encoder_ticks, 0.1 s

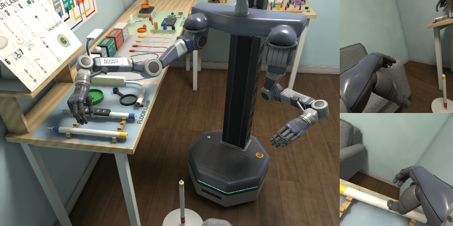R joints 20 82 31 25 21 -77 -47, 742 -348 918, 23 35 -91, 90 28 34, 45, tips 15 17 124, 24 77 125, 6 77 125, -10 40 66, -21 39 59. L joints 5 -22 61 111 92 -92 -56, 286 307 734, 40 -50 -77, -86 9 -50, 96, tips 15 12 123, 21 -106 124, 4 -106 125, -13 -107 122, -28 -104 102. Torso joints 417. Base. Camera 1308 442 1604, -66 -45 -60, -53 84 -5
2273,2979,2397,2338,2289,1175,1508,45,15,17,124,24,77,125,6,77,125,-10,40,66,-21,39,59,2102,1792,2738,3313,3090,1006,1405,96,15,12,123,21,-106,124,4,-106,125,-13,-107,122,-28,-104,102,417,0,0,2048

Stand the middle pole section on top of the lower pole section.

2306,3015,2404,2232,2308,1191,1442,46,15,16,124,24,77,125,6,77,125,-10,40,65,-21,39,59,2102,1793,2739,3313,3090,1006,1405,96,15,12,123,21,-106,124,4,-106,125,-13,-107,122,-28,-104,102,417,0,0,2048
